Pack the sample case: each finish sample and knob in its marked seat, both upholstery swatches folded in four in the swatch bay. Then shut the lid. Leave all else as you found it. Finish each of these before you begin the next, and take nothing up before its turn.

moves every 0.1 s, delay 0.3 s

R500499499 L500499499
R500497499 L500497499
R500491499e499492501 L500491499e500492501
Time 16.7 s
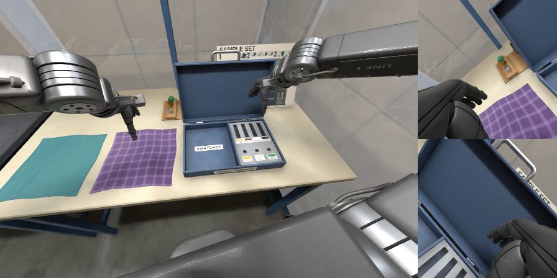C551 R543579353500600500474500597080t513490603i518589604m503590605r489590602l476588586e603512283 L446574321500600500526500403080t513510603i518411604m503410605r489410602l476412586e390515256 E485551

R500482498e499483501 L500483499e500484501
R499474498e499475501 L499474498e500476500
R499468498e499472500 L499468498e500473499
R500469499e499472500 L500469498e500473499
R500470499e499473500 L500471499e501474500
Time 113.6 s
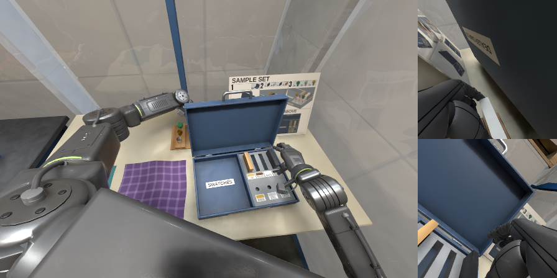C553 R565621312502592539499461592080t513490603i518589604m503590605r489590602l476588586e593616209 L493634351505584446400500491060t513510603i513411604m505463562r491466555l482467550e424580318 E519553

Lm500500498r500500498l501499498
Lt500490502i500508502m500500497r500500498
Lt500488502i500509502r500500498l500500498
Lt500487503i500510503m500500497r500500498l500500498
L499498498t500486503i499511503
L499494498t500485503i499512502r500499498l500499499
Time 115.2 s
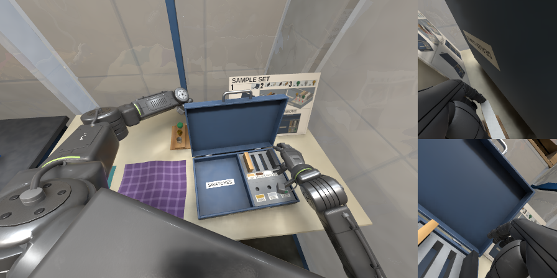C553 R565621312502592539499461592080t513490603i518589604m503590605r489590602l476588586e593616208 L493632351505584446400500491052t513503605i512416605m505462554r492464548l482465543e423579318 E519553

L500507498
L499507498
hold
Lt497479502
hold
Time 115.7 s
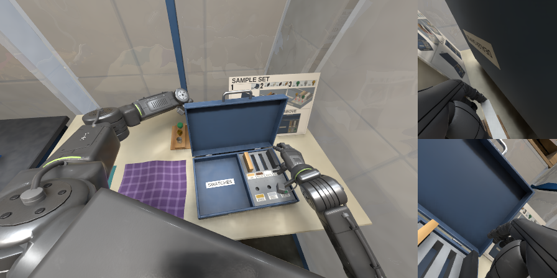C553 R565621312502592539499461592080t513490603i518589604m503590605r489590602l476588586e593616209 L494633351505584446400500491053t515505605i514416606m505462553r492463547l482465543e423580319 E519553

hold
Lt495510497i500493498
Lt494517493i501494498
Lt495518492i502494498
Lt498514493i502494498
Lt500504498
Lt500499501i501495498
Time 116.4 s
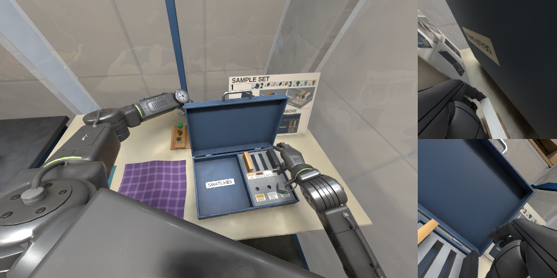C553 R565621312501592539499461592080t513490603i518589604m503590605r489590602l476588586e593616209 L493635351505584446400500491066t511515601i515411604m505462553r492463547l482465543e424580318 E519553

Lt499497502i501496498
Li502496498
hold
hold
L500500499t504492504i495506502m500501510r500503508l501502507
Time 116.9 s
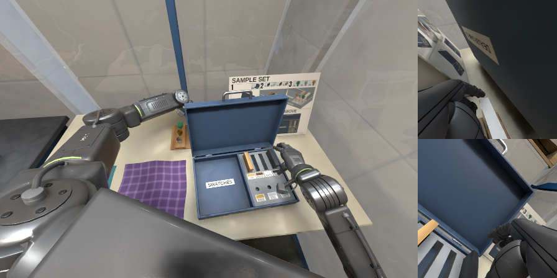C553 R565621312502592539499461592080t513490603i518589604m503590605r489590602l476588586e593616209 L493635351505584446400500491072t510518600i517405602m505462553r492463547l482465543e423580318 E519553

hold
L500501499m500501507
L500502499m500500502
hold
Lt500497501
Lt499496501
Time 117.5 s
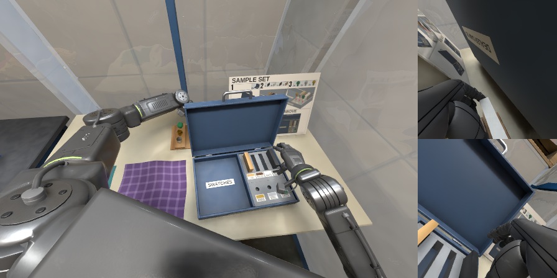C553 R565621312502592539499461592080t513490603i518589604m503590605r489590602l476588586e593616209 L493635351505584446400500491062t513513602i513412604m505463562r492467555l482467550e424581318 E519553

Li499499500
Lt499495502
hold
Lt499487504i500508503m500500499l500500499
Lt499489503r500500499
Lt499488503i500510503m500500498r500499498l500500498
Lt499488503
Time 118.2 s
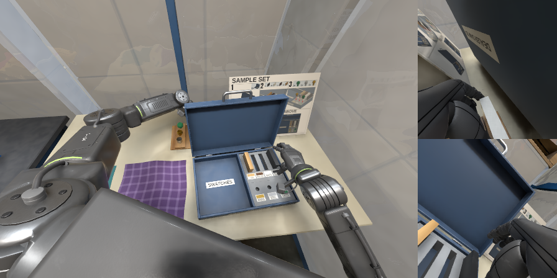C553 R565621312502592539499461592080t513490603i518589604m503590605r489590602l476588586e593616209 L493635351505584446400500491062t513511603i513411604m505464562r492466555l482467550e424581318 E519553

Lt499488503i500510503m500500498l500499499
Lt499486503i500511503r500500499l500499499
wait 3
Lt499484503i500513503m500500499r500500499l501500499
hold
Lt499482503i500515503m500500498r500500499
Lt499481503i500516503l500500499
Lt500480503i500517503r500499499
Lt500478503i500518503
hold
L500499498t499476503i500520503m500499499r500500499l500499499
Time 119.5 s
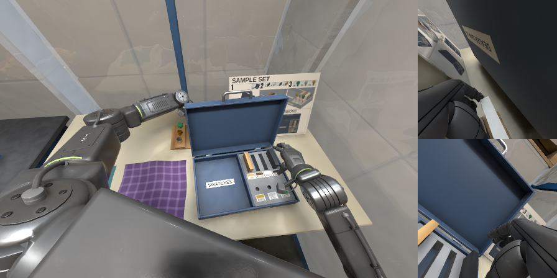C553 R565621312502592539499461592080t513490603i518589604m503590605r489590602l476588586e593616209 L493635351505584446400500491056t514508604i513415605m505463557r492465551l482466546e424581318 E519553

L500496498t499475503i500522503
L500493499t500473503i501523503m500500499
L500491499t501473503i501525503m500500499r499500499
L500493499t501474502i500527503l500500499
Lt501474502i500529503m500500499r500499499
Lt501474501i501530502r500499499
Lt501472501i501531502m500500499
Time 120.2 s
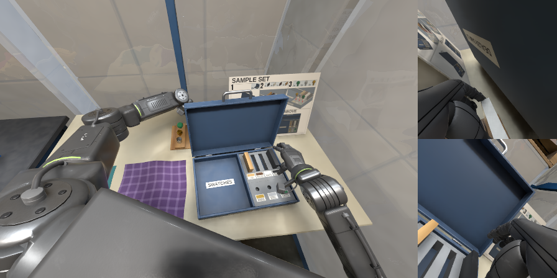C553 R565621312502592539499461592080t513490603i518589604m503590605r489590602l476588586e593616209 L493633351505584446400500491051t513503605i513414605m505463556r492465550l482465545e423580318 E519553

Lt501470501i501531502r500500499
Lt501469500i502532501m500500499l500500499
Lt500476501i501525502
Lt500492501i500508502l501500500
Lt500501500i499499500m500500501r500500501l500500501
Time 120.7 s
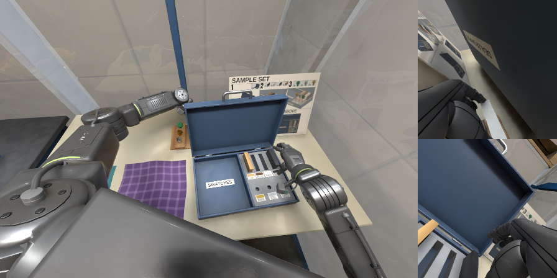C553 R565621312502592539499461592080t513490603i518589604m503590605r489590602l476588586e593616208 L493633351505584446400500491051t514503605i512416605m505463554r492464548l482466544e423580318 E519553

Li500499500
Lt500501500i500499500
Lt500501500i500498500
hold
Li500499500
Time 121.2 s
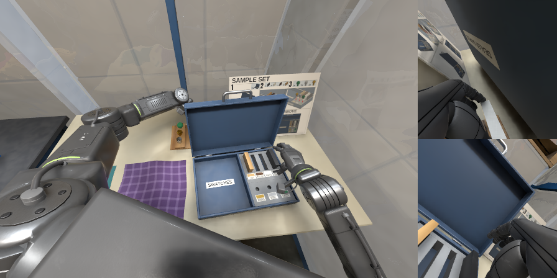C553 R565621312502592539499461592080t513490603i518589604m503590605r489590602l476588586e593616209 L493633351505584446400500491056t513507604i512414605m505463555r492465549l481466544e423580318 E519553

hold
Lt500501500m500501503r500500502l500500501
Lt499502499i500499500m500500505r500500503l500500502
Lt499502499m500500505l501501504
Lm500500504
